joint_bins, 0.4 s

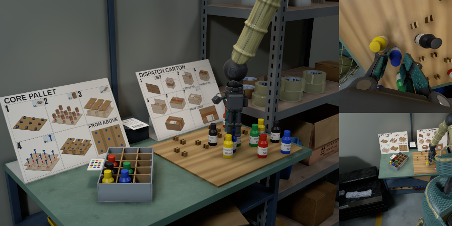R joints 137 16 -9 113 -16 -23 -24, 649 -395 98, 0 0 -100, 36 -93 0, 36. Torso joints 731. Base. Camera 368 1043 670, 33 -88 -33, -94 -35 0

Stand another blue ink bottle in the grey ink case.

128 128 128 128 128 128 128 34 128 128 128 128
